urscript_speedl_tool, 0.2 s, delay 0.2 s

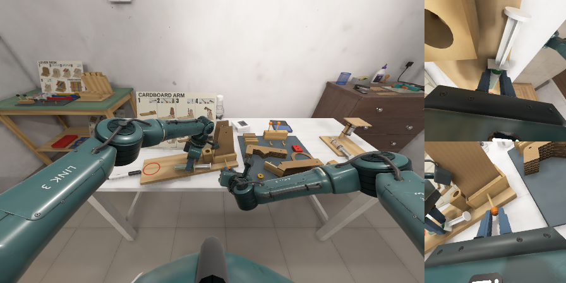R 72 476 407, -12 48 87, 97 25 -1, 15. L -107 479 434, -37 91 -17, 2 -18 -98, 20. Base. Head 0 38. Camera 515, 0 61 79, 100 0 0

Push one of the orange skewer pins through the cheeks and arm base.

speedl(in_tool([0.000, 0.000, -0.002, 0.00, 0.00, 0.00]), a=5) # right
rq_move(195) # right
speedl(in_tool([0.000, 0.000, 0.000, 0.00, 0.00, 0.00]), a=5) # left
rq_move(255) # left
set_base([0.000, 0.000, 0.00])
set_head([0.00, 0.00])
